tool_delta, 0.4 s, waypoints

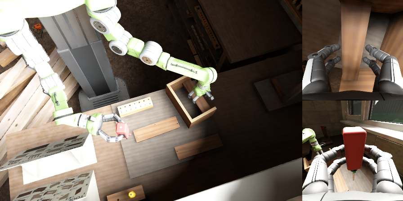R -147 989 270, 96 17 -20, -21 -1 -98, 35, tips 19 -23 145, 18 28 147, -18 28 146, -18 -23 144. L 254 1292 558, -1 100 -2, -85 -2 -53, 61, tips 18 39 147, 18 -38 146, -18 -40 147, -18 37 146. Base. Camera 2208, -2 92 38, 100 2 0

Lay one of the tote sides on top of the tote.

R501500499500500500485t500538479i499446465m499446466r499549468 L509522434507500518529t500514500i500486500m500487500r500516501 B500500500
